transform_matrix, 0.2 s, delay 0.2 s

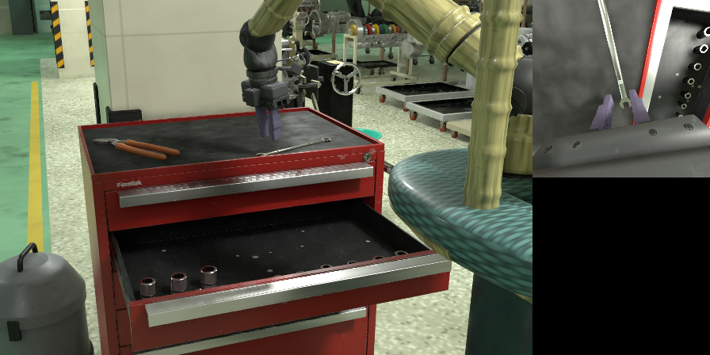R 613 207 252, 5 -14 -99, -94 -35 0, 29. Camera -692 673 605, 90 -31 -31, -33 -94 -1
matrix: 0.348 -0.936 0.049 0.613 -0.926 -0.352 -0.138 0.207 0.146 0.003 -0.989 0.252; gripper: 0.029

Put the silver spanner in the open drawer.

matrix: 0.349 -0.936 0.049 0.613 -0.926 -0.352 -0.138 0.210 0.146 0.003 -0.989 0.226
